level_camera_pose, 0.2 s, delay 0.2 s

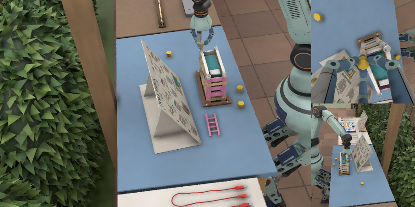R 109 972 1310, -1 100 0, 69 0 -73, 21, tips 0 -19 146, 16 9 146, -15 9 146. Base. Camera 1164, -7 71 70, 100 10 0
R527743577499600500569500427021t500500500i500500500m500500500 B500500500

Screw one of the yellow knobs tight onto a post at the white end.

R527745577499600500569500427006t500512494i485491492m513491493
